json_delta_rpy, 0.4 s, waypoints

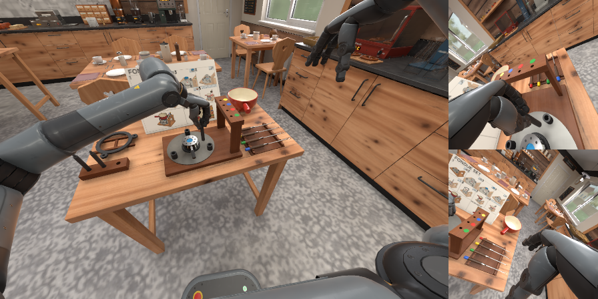R 512 -325 1160, 0 0 -100, 100 0 0, 96, tips 17 -13 122, 29 106 123, 6 107 125, -18 107 121. L 600 13 953, -1 0 -100, -66 75 0, 5, tips 17 -36 124, 25 -58 124, 6 -57 124, -14 -43 56. Base. Camera 131 -11 1287, 70 -9 -71, -13 -99 0

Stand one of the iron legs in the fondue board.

{"right": {"position": {"x": -0.2, "y": 0.0, "z": 0.1}}, "left": {"position": {"x": -2.0, "y": -2.4, "z": -0.5}, "grip": 0.00, "thumb": {"thumb_x": 1.0, "thumb_y": -10.6, "thumb_z": -3.2}, "index": {"index_x": 0.0, "index_y": 4.8, "index_z": -1.4}, "middle": {"middle_x": 0.0, "middle_y": 5.8, "middle_z": -2.8}, "ring": {"ring_x": 0.3, "ring_y": 1.2, "ring_z": 1.3}}, "base": {"forward": -0.3, "left": 0.0, "turn_left": 0.0}}
